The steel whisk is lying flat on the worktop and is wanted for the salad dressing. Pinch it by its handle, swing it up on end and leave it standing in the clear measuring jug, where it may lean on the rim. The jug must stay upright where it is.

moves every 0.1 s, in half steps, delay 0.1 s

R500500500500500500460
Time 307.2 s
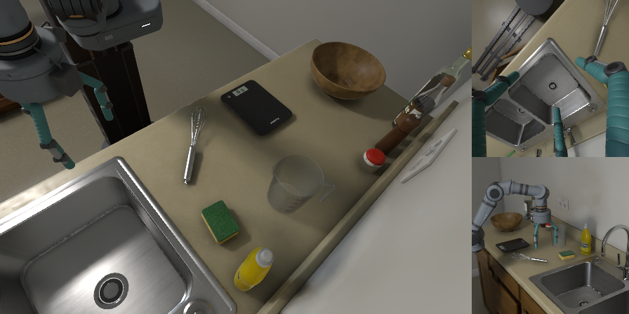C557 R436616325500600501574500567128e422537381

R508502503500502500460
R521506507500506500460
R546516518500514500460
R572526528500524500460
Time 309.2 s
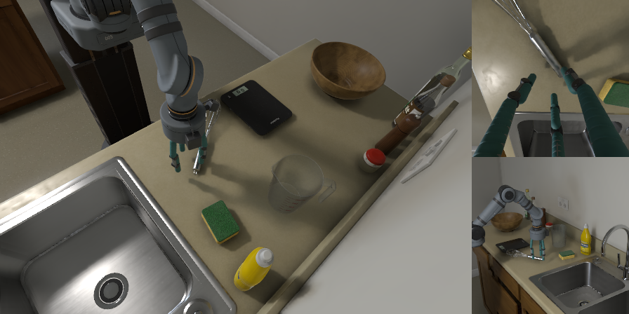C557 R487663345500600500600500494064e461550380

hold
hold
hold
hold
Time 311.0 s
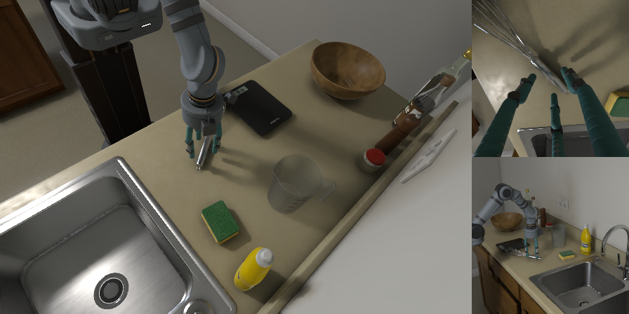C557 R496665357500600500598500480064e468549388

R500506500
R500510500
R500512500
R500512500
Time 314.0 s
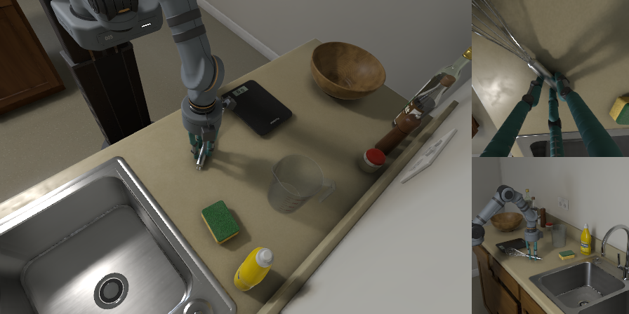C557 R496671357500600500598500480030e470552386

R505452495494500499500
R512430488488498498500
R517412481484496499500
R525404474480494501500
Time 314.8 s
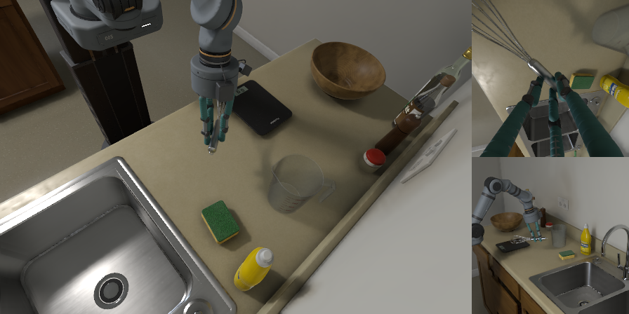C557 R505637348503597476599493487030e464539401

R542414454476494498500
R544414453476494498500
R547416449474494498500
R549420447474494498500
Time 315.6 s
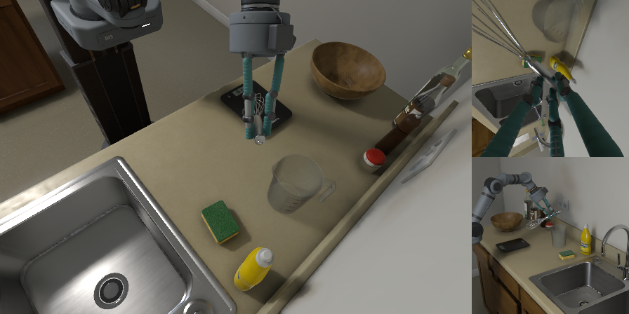C557 R526601325509582443599488499030e471541404

R563434439468492495500
R564440442468492497500
R566446442466492496500
R564450444464492496500
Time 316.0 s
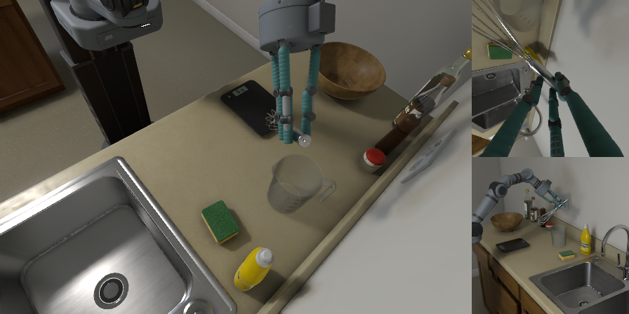C557 R539588313514567428599487507030e480549401

R561458451464492496500
R557468461464492494500
R547480473466492495500
R536492488470492497500
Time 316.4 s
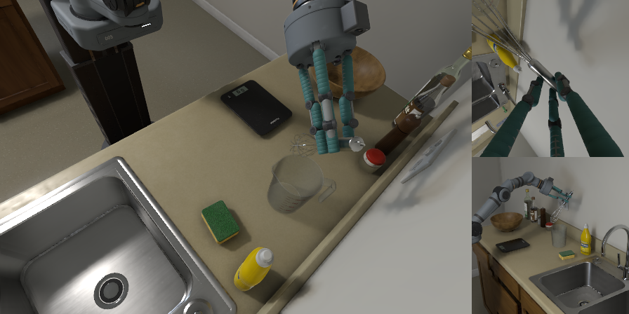C557 R551580303520546414598487516030e488558399

R524498500478492498500
R513502504488494498500
R506504503496498499500
R500502500
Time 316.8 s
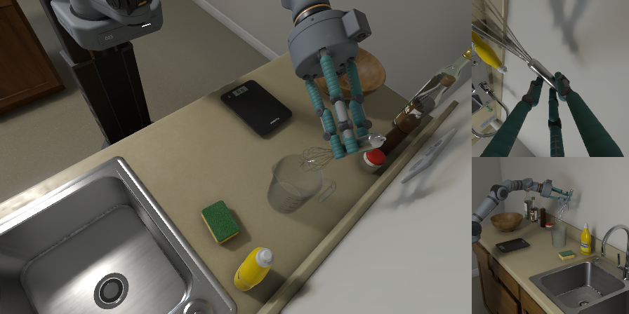C557 R556580303525533409597488522030e488556403

hold
hold
R498510500
R500526500
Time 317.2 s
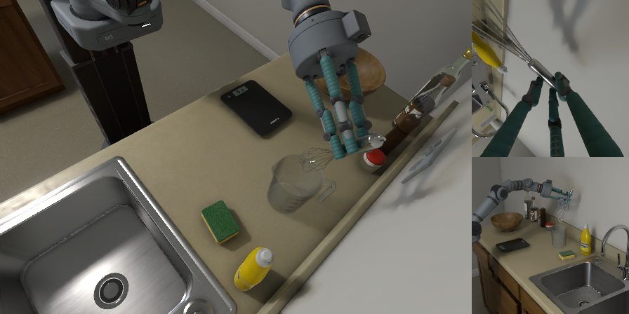C557 R556580303525534409597488522030e489556403

R502552502
R501574504
R501582506
R501582506500500500500
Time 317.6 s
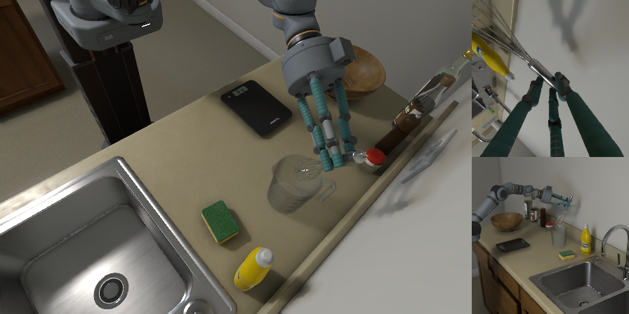C557 R556593303525533409597488522030e489557403

R499584504
R499582504
R499576504
R501566506
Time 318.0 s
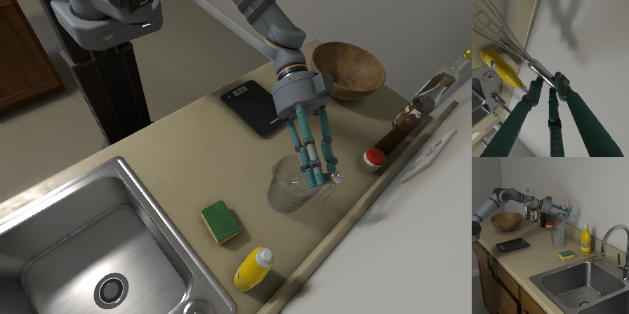C557 R556611304525533409597488522030e492561402

R499554504
R500542502
R498528500
R500516502
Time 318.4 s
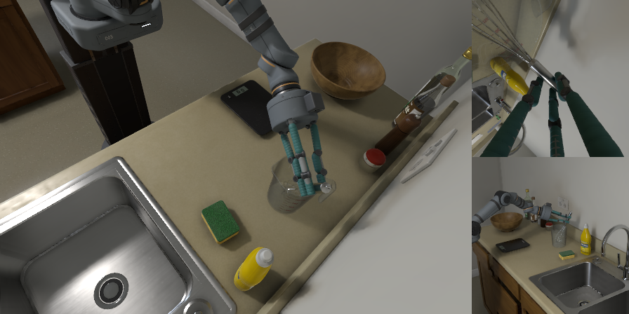C557 R556622305525533409597488522030e495567400

R500506502
hold
hold
R500502500500500500522
R500504500
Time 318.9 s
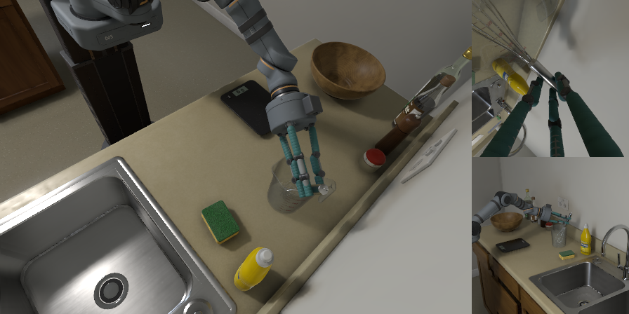C557 R556623305525533409597488522030e496568400

R500504498
R501502496
R499502494
R499500496
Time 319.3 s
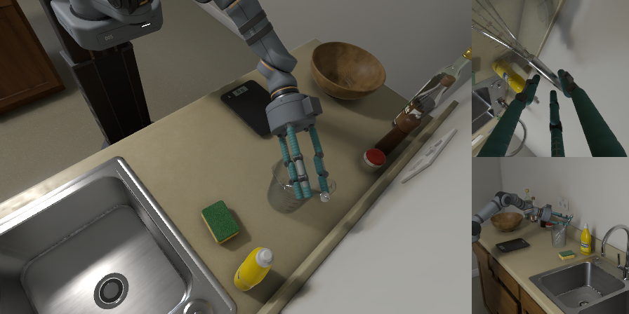C557 R556624305525533409597488522051e496569400

R497496504
R495490515
R492480535
R488468549500500500519
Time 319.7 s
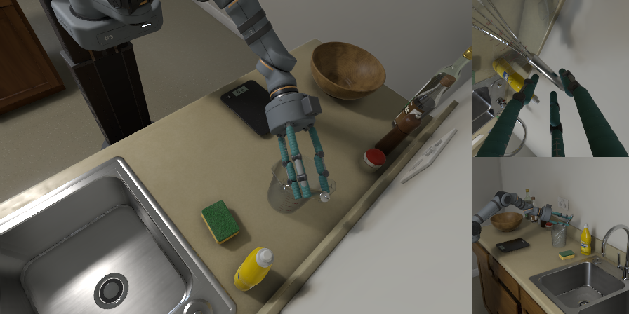C557 R556623305525533409597488522052e495567400

R485454556
R484444560500500500527
R484436558
R484436550500502500500
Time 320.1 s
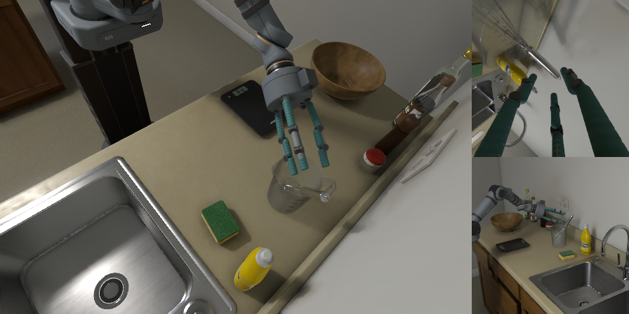C557 R553614317526533409597488523065e492555409

R488450535
R495470519
R497486508
R500496502
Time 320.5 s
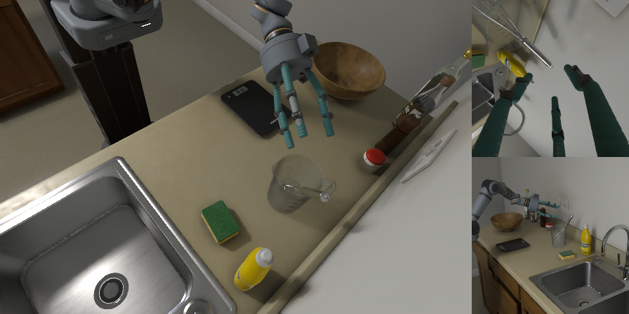C557 R550603325525533409597488523080e487547416

hold
hold
hold
hold
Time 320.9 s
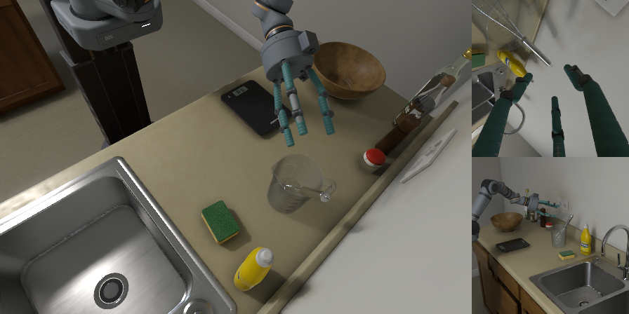C557 R550602326525533409597488522080e487547416

hold
hold
hold
hold
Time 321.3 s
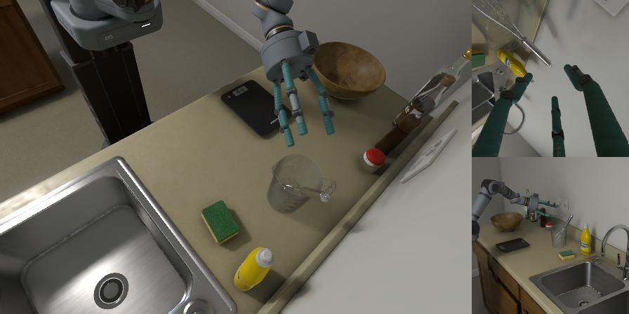C557 R550602326525533409597488522080e487547416

done
